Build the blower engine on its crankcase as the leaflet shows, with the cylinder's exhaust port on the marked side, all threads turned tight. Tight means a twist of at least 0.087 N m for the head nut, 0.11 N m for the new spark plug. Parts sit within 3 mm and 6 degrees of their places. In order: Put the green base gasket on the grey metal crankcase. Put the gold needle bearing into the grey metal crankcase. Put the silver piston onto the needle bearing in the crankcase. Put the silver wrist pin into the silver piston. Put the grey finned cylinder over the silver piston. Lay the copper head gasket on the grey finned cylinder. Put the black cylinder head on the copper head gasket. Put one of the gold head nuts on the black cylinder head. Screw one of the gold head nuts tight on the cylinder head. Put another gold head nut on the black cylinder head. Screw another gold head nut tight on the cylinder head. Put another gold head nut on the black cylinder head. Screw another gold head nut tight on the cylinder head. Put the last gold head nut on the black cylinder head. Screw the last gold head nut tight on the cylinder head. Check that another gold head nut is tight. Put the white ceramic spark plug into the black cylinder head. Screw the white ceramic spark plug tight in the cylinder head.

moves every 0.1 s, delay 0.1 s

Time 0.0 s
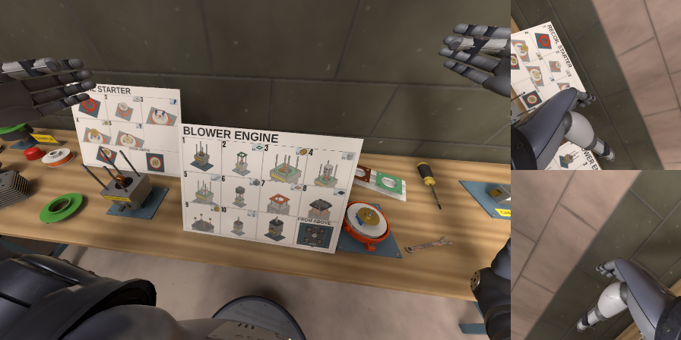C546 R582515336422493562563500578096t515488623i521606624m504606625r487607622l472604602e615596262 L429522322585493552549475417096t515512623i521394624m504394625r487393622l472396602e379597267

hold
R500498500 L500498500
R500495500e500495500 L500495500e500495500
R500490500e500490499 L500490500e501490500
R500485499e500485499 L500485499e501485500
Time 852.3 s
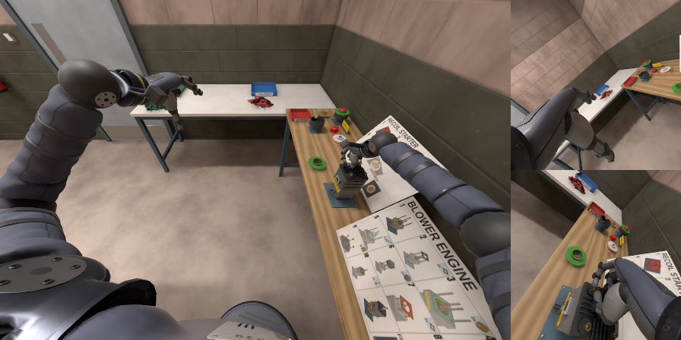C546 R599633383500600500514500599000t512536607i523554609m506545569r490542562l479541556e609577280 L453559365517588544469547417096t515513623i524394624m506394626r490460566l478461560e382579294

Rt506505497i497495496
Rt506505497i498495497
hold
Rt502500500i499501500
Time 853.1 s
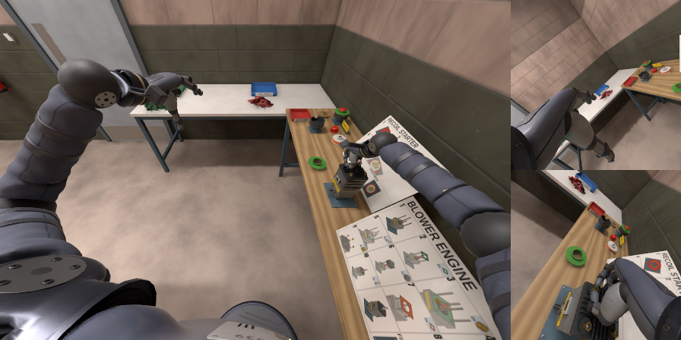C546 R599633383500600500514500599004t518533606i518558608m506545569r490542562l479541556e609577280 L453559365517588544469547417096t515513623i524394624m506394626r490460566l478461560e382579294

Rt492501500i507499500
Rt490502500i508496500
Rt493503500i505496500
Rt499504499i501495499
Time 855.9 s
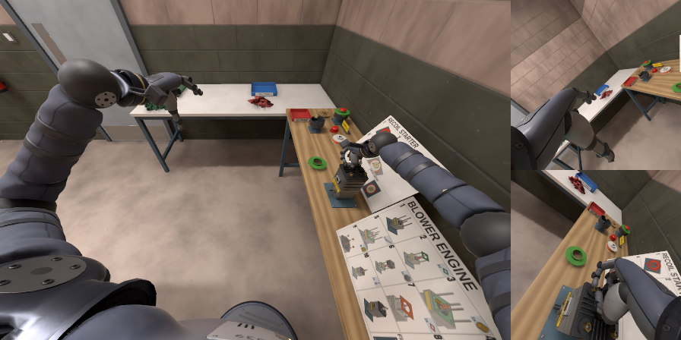C546 R599633383500600500514500599000t510538607i524554608m506545569r490542562l479541556e609577280 L453560365517588544469547417096t515513623i524394624m506394626r490460566l478461560e382579293

Rt506503498i497495497
hold
Rt507504498i497495497
Rt507505497i498495497
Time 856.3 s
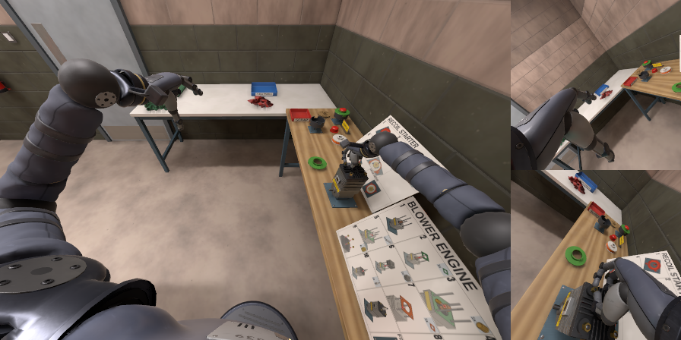C546 R599633383500600500514500599000t513536607i522555609m506545569r490542562l479541556e609577280 L453560365517588544469547417096t515513623i524394624m506394626r490460566l478461560e382579293

Ri498495497
Rt505506497
Rt502499499i498500499
Rt502498499i499503499
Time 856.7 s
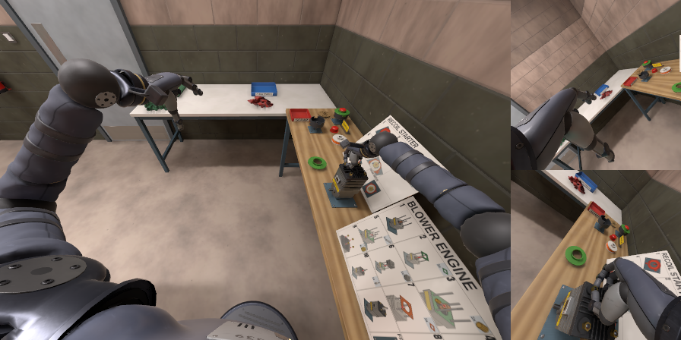C546 R599633383500600500514500599000t517535607i519555609m506545569r490542562l479541556e609577280 L453559365517588544469547417096t515513623i524394624m506394626r490460566l478461560e382579294

R499500500t501497499i499505499
Rt499498500i501504500
Rt495500500i505501500
Rt491501500i508498500
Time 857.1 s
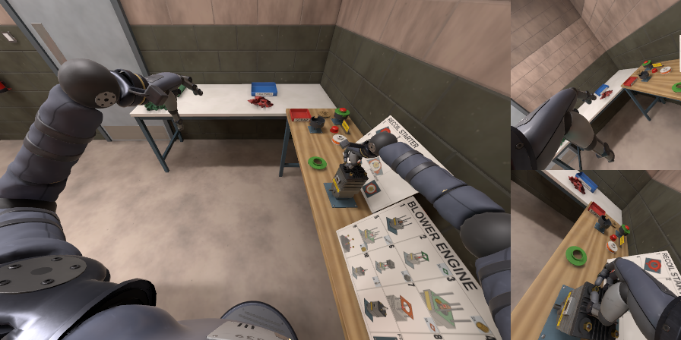C546 R599633383500600500514500599006t518532606i519560608m506545569r490542562l479541556e609577280 L453559365517588544469547417096t515513623i524394624m506394626r490460566l478461560e382579294

Rt491502500i508496500
Rt494503500i504496500
Rt500505500i500494499
Rt504507499i496493498
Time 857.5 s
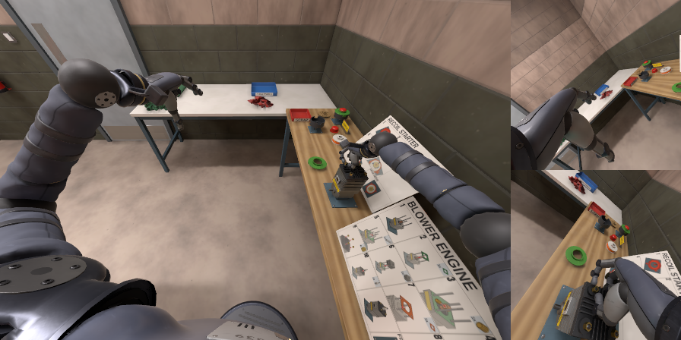C546 R599633383500600500514500599001t508534606i527556608m506545569r490542562l479541556e609577280 L453559365517588544469547417096t515513623i524394624m506394626r490460566l478461560e382579294

Rt505507498i495492497
Rt505504499i496495498
Rt505504498
Rt506504498
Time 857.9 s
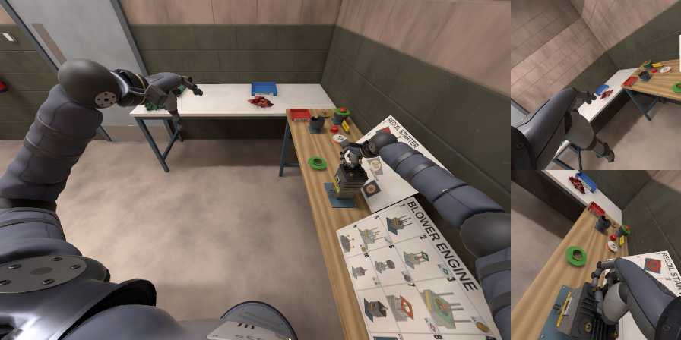C546 R599633383500600500514500599000t510537607i525553609m506545569r490542562l479541556e609577280 L453560365517588544469547417096t515513623i524394624m506394626r490460566l478461560e382579293

Rt506504498i497495497
Rt506504497i496495496
Rt506504497
Rt506505497
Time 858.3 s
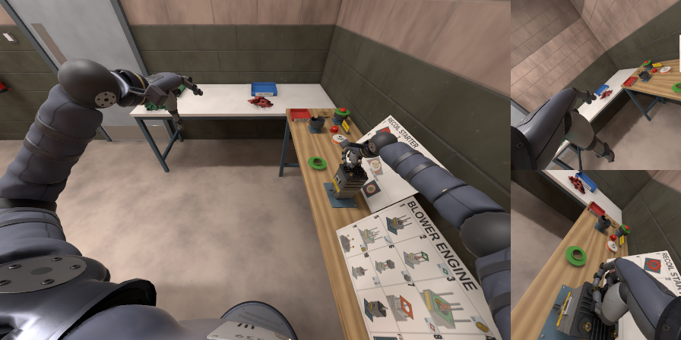C546 R599633383500600500514500599000t514536607i521555609m506545569r490542562l479541556e609577280 L453559365517588544469547417096t515513623i524394624m506394626r490460566l478461560e382579293

Ri500495497
Rt504506497
Rt502499500i499502500
Rt502498500i499505500
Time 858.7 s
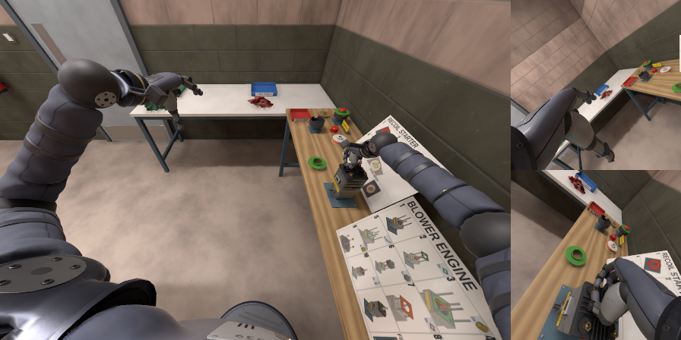C546 R599633383500600500514500599000t518535606i520555608m506545569r490542562l479541556e609577280 L453559365517588544469547417096t515513623i524394624m506394626r490460566l478461560e382579294

Rt500497500
Rt497499499i503503499
Rt492500500i506499500
Rt490502500i508497500
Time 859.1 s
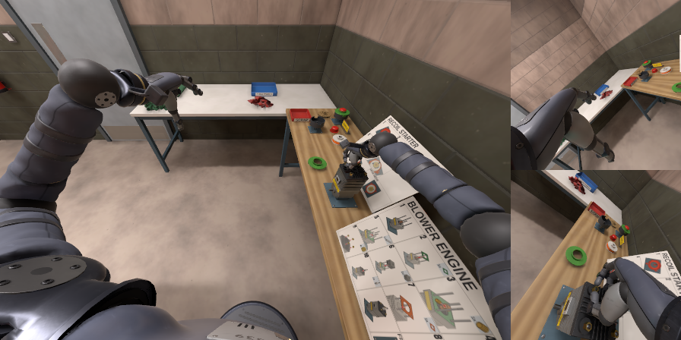C546 R599633383500600500514500599005t517532606i520560608m506545569r490542562l479541556e609577280 L453559365517588544469547417096t515513623i524394624m506394626r490460566l478461560e382579294

Rt493503500i506496500
Rt498504499i502495499
Rt503506499i498493498
Rt505507498i495492497
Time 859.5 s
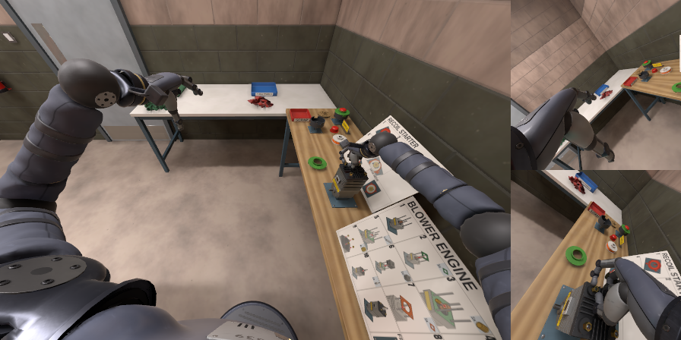C546 R599633383500600500514500599000t509536606i527555608m506545569r490542562l479541556e609577280 L453559365517588544469547417096t515513623i524394624m506394626r490460566l478461560e382579294

Rt505505499i496494498
Rt505504499
hold
Rt506504498i496495497
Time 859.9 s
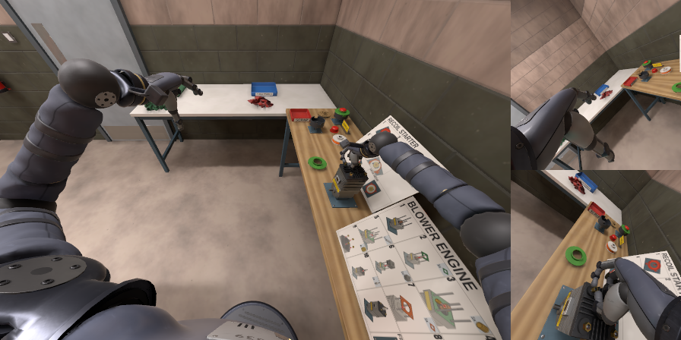C546 R599633383500600500514500599000t511537607i525554609m506545569r490542562l479541556e609577280 L453559365517588544469547417096t515513623i524394624m506394626r490460566l478461560e382579294

Rt506504497
Rt507504497i496495496
Rt506505497i497495496
Rt506505497
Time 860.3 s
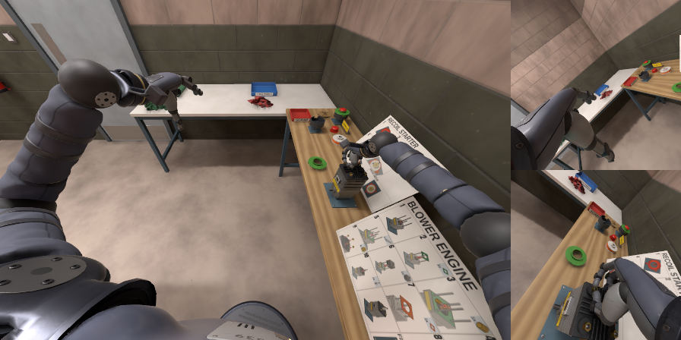C546 R599633383500600500514500599000t515535607i521555609m506545569r490542562l479541556e609577280 L453560365517588544469547417096t515513623i524394624m506394626r490460566l478461560e382579293

hold
Rt502499500i499501500
Rt501498500i499504500
Rt501497500i500505500
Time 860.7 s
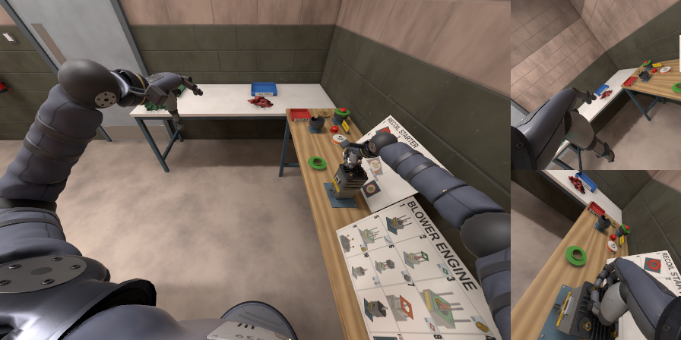C546 R599633383500600500514500599001t518534607i519556609m506545569r490542562l479541556e609577280 L453559365517588544469547417096t515513623i524394624m506394626r490460566l478461560e382579294

Rt498498499i502503499
Rt494500500i505501500
Rt491502500i508498500
Rt491502500i507497500
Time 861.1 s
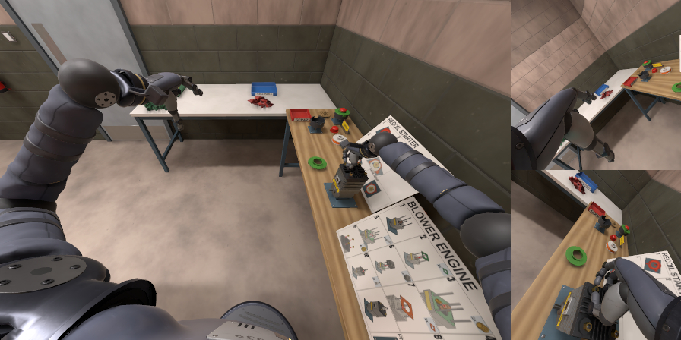C546 R599633383500600500514500599005t515532606i522560608m506545569r490542562l479541556e609577280 L453559365517588544469547417096t515513623i524394624m506394626r490460566l478461560e382579293

Rt495503500i503495500
Rt501505499i499493498
Rt505507498i496492497
Rt506506499
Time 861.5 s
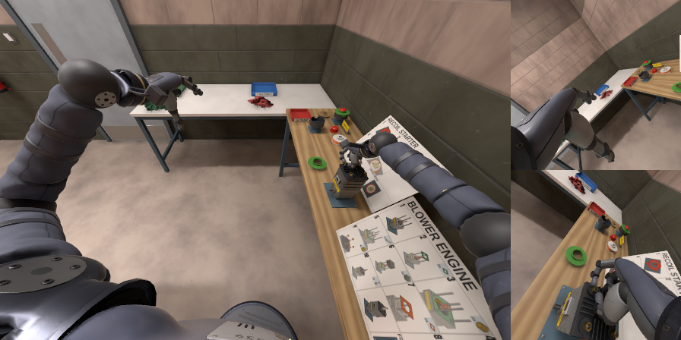C546 R599633383500600500514500599000t509536606i526554608m506545569r490542562l479541556e609577280 L453559365517588544469547417096t515513623i524394624m506394626r490460566l478461560e382579294

Ri496495498
Rt505504499
Rt505504498i496495497
Rt506504497
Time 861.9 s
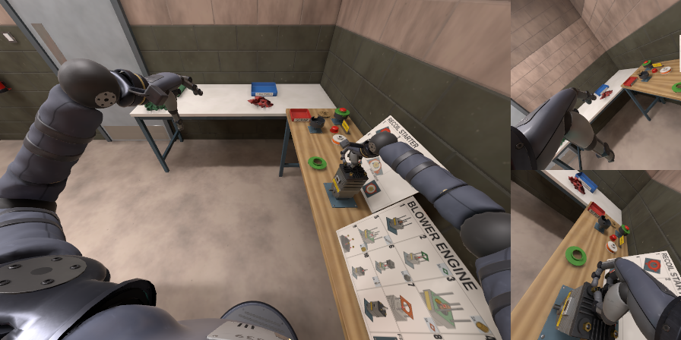C546 R599632383500600500514500599000t512537607i524554609m506545569r490542562l479541556e609577280 L453559365517588544469547417096t515513623i524394624m506394626r490460566l478461560e382579294

Ri497495496
Rt506505497i497495496
hold
Rt505506497
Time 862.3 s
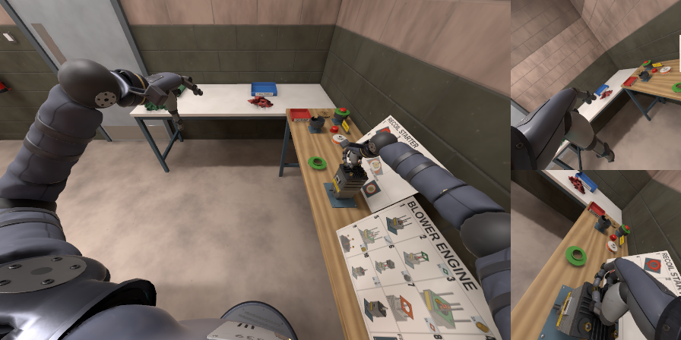C546 R599633383500600500514500599000t516535607i520555609m506545569r490542562l479541556e609577280 L453560365517588544469547417096t515513623i524394624m506394626r490460566l478461560e382579293

Rt502499500i499500500
Ri499502499
Rt501498499i499505499
Rt500498499i501504499
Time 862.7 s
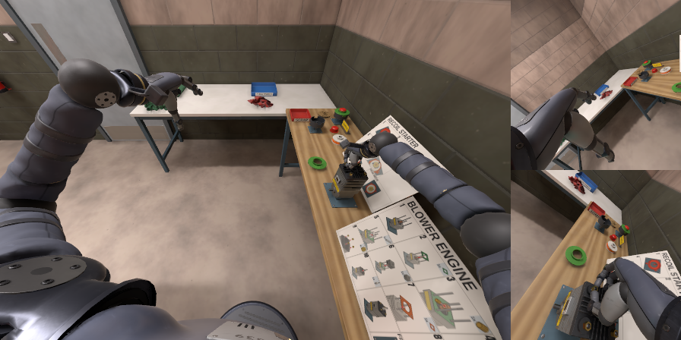C546 R599633383500600500514500599002t518534607i518557608m506545569r490542562l479541556e609577280 L453559365517588544469547417096t515513623i524394624m506394626r490460566l478461560e382579294

Rt496499499i504502500
R500500500t492500500i507498500
Rt490502500i508496500
Rt493503500i505496500
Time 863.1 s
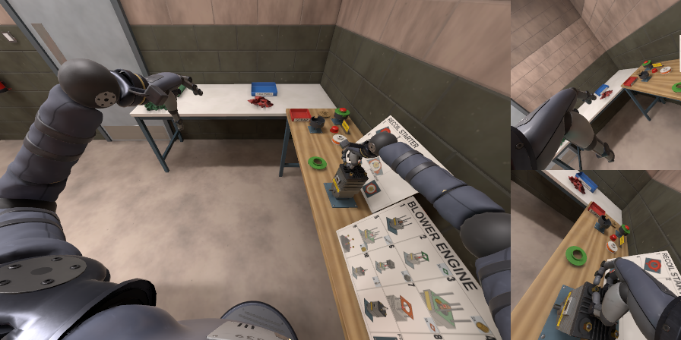C546 R599633383500600500514500599004t513533606i524559608m506545569r490542562l479541556e609577280 L453559365517588544469547417096t515513623i524394624m506394626r490460566l478461560e382579293

Rt499504500i501495500
Rt504507499i497493498
Rt505507498i495492497
Rt505505499
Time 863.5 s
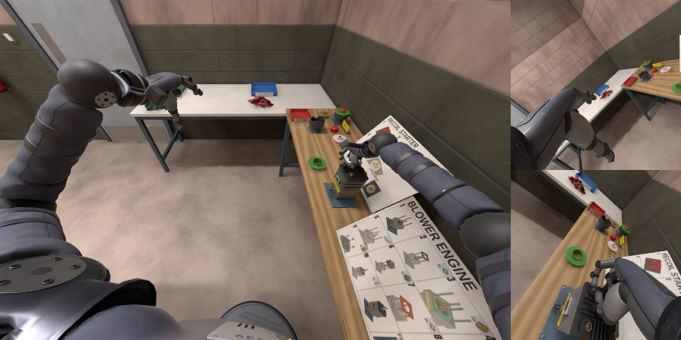C546 R599633383500600500514500599000t510537606i526553608m506545569r490542562l479541556e609577280 L453559365517588544469547417096t515513623i524394624m506394626r490460566l478461560e382579294

Ri496495498
Rt506504498
hold
Rt506504497i497495496
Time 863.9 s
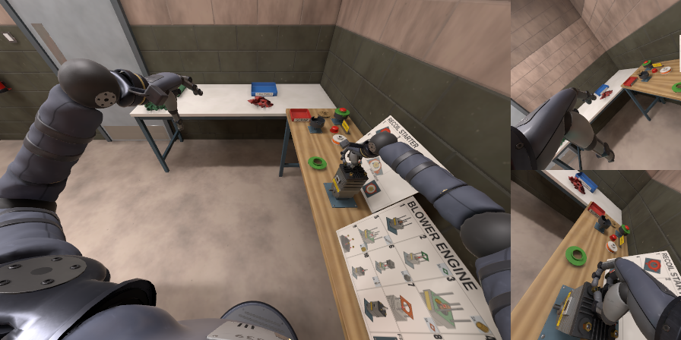C546 R599633383500600500514500599000t512537607i524554609m506545569r490542562l479541556e609577280 L453559365517588544469547417096t515513623i524394624m506394626r490460566l478461560e382579294

Rt506504497i497495496
Ri496495496
Rt505505497
Ri499495497
